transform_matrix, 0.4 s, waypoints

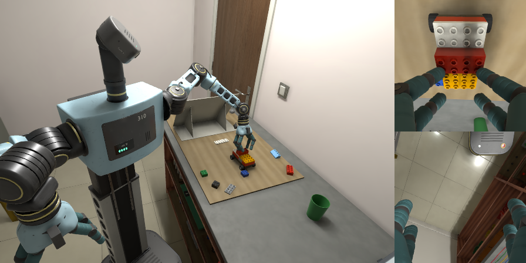R 349 -320 1253, 0 0 -100, 0 100 0, 112, tips 19 -66 131, 19 66 131, -19 66 131, -19 -66 131. L 247 599 982, 33 -15 -93, 40 92 0, 37, tips 19 27 131, 19 -26 131, -19 -26 131, -19 26 131. Base. Camera 690 -334 1702, -55 64 -53, 74 67 4
right matrix: -1.000 0.000 -0.002 0.349 0.000 1.000 0.000 -0.320 0.002 0.000 -1.000 1.253; gripper: 0.112; thumb: 0.019 -0.066 0.131; index: 0.019 0.066 0.131; middle: -0.019 0.066 0.131; ring: -0.019 -0.066 0.131
left matrix: -0.853 0.402 0.332 0.247 0.375 0.915 -0.146 0.599 -0.362 0.000 -0.932 0.982; gripper: 0.037; thumb: 0.019 0.027 0.131; index: 0.019 -0.026 0.131; middle: -0.019 -0.026 0.131; ring: -0.019 0.026 0.131
base: 0.000 0.000 0.000

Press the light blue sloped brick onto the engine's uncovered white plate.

right matrix: -1.000 0.000 -0.002 0.349 0.000 1.000 0.001 -0.320 0.002 0.001 -1.000 1.253
left matrix: -0.853 0.402 0.332 0.246 0.375 0.915 -0.145 0.599 -0.362 0.000 -0.932 0.996; gripper: 0.086; thumb: 0.019 0.051 0.131; index: 0.019 -0.051 0.131; middle: -0.019 -0.051 0.131; ring: -0.019 0.051 0.131
